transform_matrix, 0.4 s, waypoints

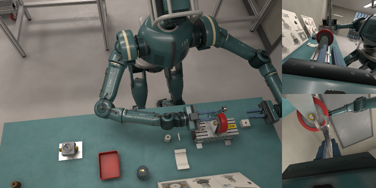R 471 87 251, 10 100 0, -97 9 23, 18. L 490 307 177, -12 -99 3, -99 12 -2, 17. Base. Camera 778 -345 1204, -45 14 -88, 25 97 2
right matrix: -0.229 -0.969 0.097 0.471 0.024 0.094 0.995 0.087 -0.973 0.231 0.002 0.251; gripper: 0.018
left matrix: -0.015 -0.993 -0.120 0.490 0.028 0.120 -0.992 0.307 1.000 -0.018 0.026 0.177; gripper: 0.017
base: 0.000 0.000 0.000

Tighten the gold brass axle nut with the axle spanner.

right matrix: -0.056 -0.990 0.132 0.479 0.017 0.131 0.991 0.105 -0.998 0.058 0.009 0.255; gripper: 0.000
left matrix: -0.015 -0.993 -0.120 0.490 0.028 0.120 -0.992 0.307 0.999 -0.019 0.026 0.177
